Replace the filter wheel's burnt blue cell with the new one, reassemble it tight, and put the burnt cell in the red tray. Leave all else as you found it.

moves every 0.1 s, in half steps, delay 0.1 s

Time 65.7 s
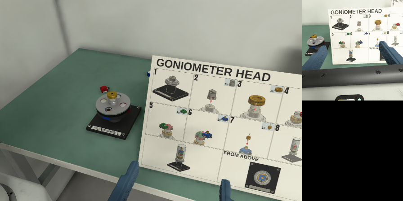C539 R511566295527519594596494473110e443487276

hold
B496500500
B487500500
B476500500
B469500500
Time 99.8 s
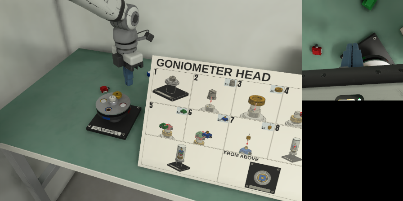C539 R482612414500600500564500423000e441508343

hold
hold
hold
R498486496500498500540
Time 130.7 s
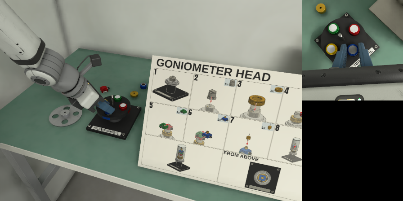C539 R469612381548581533558500418024e421486316

R500510500
R500506500
hold
hold
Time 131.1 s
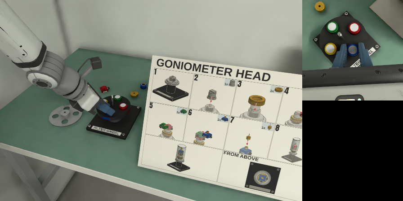C539 R469613381548581533558500418024e422486318

R500500500500500500514
R500500500500500500512
hold
hold
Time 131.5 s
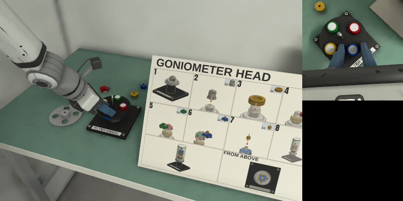C539 R469613381548581533558500418037e422486318

hold
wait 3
R498486500500500500508
R494472502500498502500
R469470510500492502500
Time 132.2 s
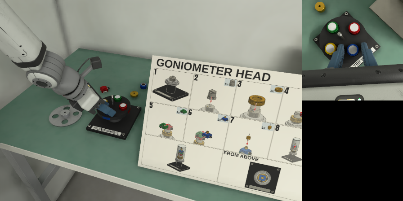C539 R469613381548581533558499418036e421486317

R443480521498486502500
R418494532496480504500
R402506535498474504500
R396518534498472504500
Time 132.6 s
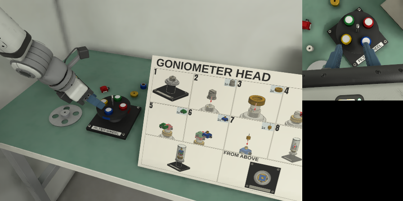C539 R458608385543583536565499424044e416484313

R396528532496472504500
R406542529496476504500
R421550524498480504500
R447548515498486504500
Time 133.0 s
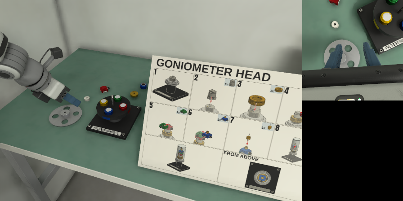C539 R436614392534584542579499439044e410486319

R472540506498492504500
R490522501
hold
hold
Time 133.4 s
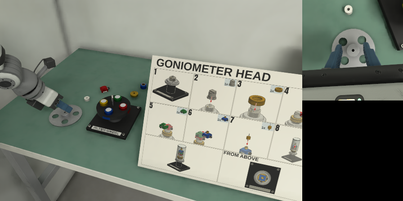C539 R428622394529586543583500444044e408489328

hold
hold
R500510500
R500520500500498498500
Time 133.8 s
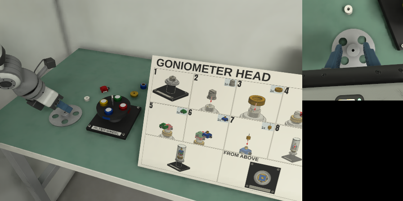C539 R428622394529586543583500444044e408489327

R500526500
R500524500
R500514500
hold
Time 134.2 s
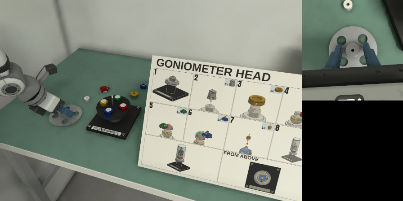C539 R428628394529585543583499445044e409492332

hold
R500498500500500502460
R500500500500500502460
R500500500500500500460
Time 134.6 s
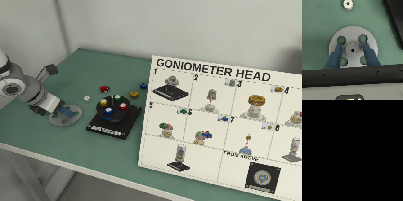C539 R428628394528586543583500445044e409492333

hold
R500500500500500500465
hold
hold
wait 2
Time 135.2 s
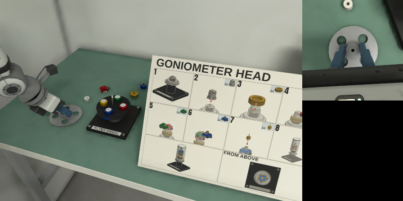C539 R428628394529585543584500445029e409492333

hold
R502484500
R506468498500502500500
R516446497500508498500
R530430498500514498500
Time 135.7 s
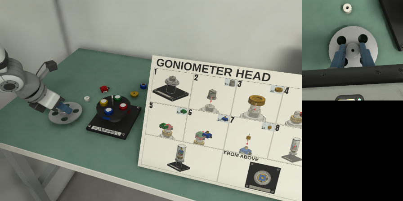C539 R429623394529585543583500444029e409490330

R548426495500520500500
R567430492500524500500
R579440490500526500500
R585450491500528500500
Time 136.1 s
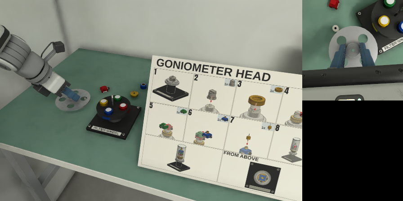C539 R441608393536585538573500432029e410484316

R591458489500530500500
R593466489500530498500
R591476489500528498500
R581488490500524498500
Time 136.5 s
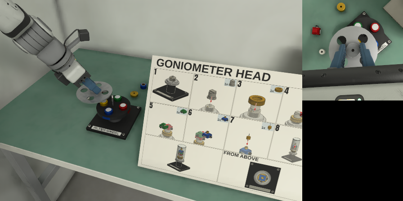C539 R461599391543585529556500417029e414483312

R558500493500518500500
R536508494500512500500
R516506497
hold
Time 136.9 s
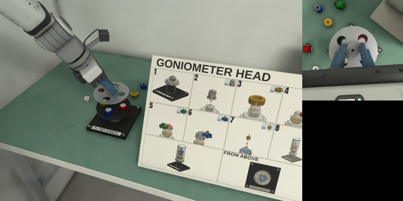C539 R472600389546585524546500411029e419484314

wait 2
R500500500
R500502500
R498506498
R498510498
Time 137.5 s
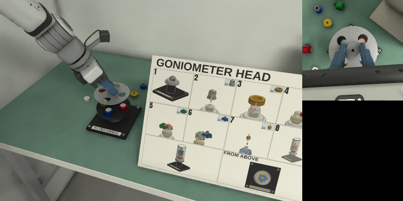C539 R472600389546585524546500411029e419485315

R500510500
R500510500
R500508500
R500508500
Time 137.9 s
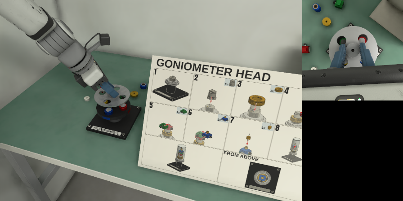C539 R472602389546585524546500411029e420485316

R500510500
R500510498
R500510500
R500510500
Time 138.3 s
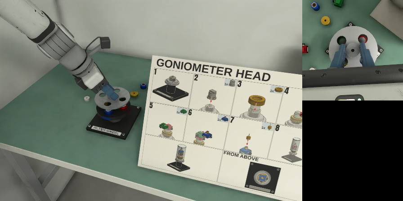C539 R472605389546585524546500411029e421486317

R500510500
R500510498
R500510498
R500510500
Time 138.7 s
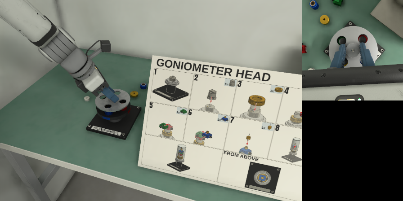C539 R472607389546585524546500411029e421487319

R500510500
R500510500
R500508500
R500506500
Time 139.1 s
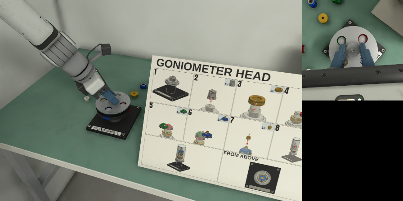C539 R472609389546585524546500411029e422488321

hold
hold
R500502500500500500515
R500502500500500500512
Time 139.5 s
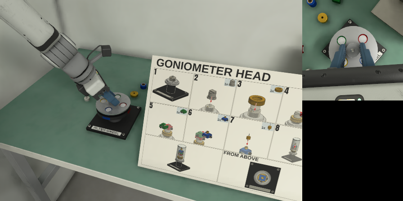C539 R472610389546585524546500411029e422488321

hold
hold
hold
hold
R500482500
